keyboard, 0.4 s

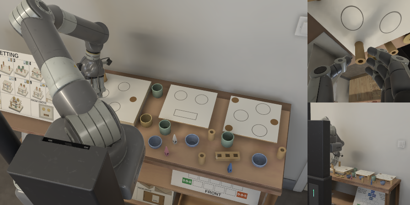R -373 1167 1026, -28 91 -31, 62 -7 -78, 41, tips 0 -32 176, 30 30 178, 0 32 178, -30 30 178. Camera 1302, -6 77 63, 100 7 0

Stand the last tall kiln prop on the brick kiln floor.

> d19 r38 s31 i1 j1 z4 thumb 0 -1 0 index 0 1 0 middle 0 1 0 ring 0 1 0
